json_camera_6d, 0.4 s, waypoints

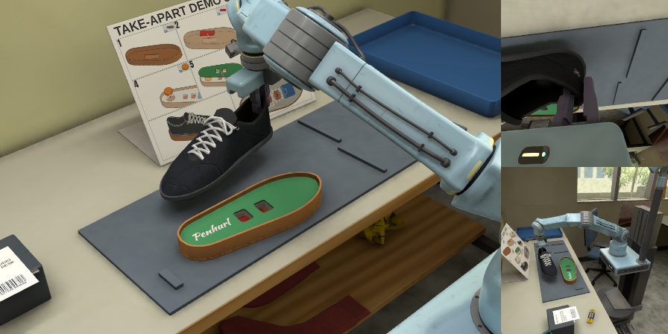R 25 -129 1433, 10 80 60, 66 -50 56, 14. Base. Camera 812, -6 -83 -56
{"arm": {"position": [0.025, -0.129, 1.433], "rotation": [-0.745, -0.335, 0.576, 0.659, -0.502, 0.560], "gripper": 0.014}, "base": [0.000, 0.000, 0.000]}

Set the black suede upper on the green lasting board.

{"arm": {"position": [0.025, -0.133, 1.430], "rotation": [-0.745, -0.334, 0.577, 0.660, -0.492, 0.567], "gripper": 0.000}, "base": [0.000, 0.000, 0.000]}
